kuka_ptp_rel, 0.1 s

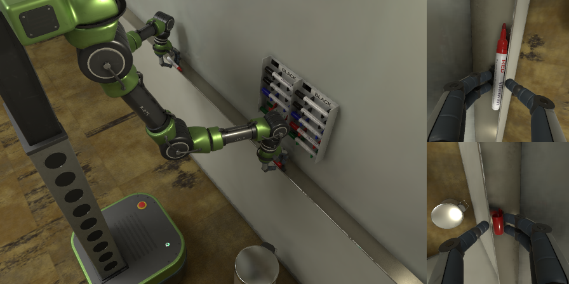R joints 17 15 73 -4 -99 -17, 575 -358 11, 47 0 -88, 88 0 47, 24, tips 0 -24 146, 12 18 147, -12 17 147. L joints 24 21 63 -7 -100 -24, 572 424 8, 39 0 -92, -92 0 -39, 23, tips 0 21 146, 12 -19 147, -12 -19 147. Torso joints 706. Base. Camera -117 -976 1153, 36 56 -75, 83 -56 -2

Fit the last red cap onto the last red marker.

R: PTP_REL {A1 0.03, A2 -0.06, A3 0.05, A4 0.00, A5 0.01, A6 -0.03}
R: GRIP(19.4)
R: SET_index({index_x 0.0, index_y -1.4, index_z 0.0})
R: SET_middle({middle_x 0.0, middle_y -1.4, middle_z 0.0})
L: GRIP(6.5)
L: SET_index({index_x 0.0, index_y 1.0, index_z 0.1})
L: SET_middle({middle_x 0.0, middle_y 1.0, middle_z 0.1})
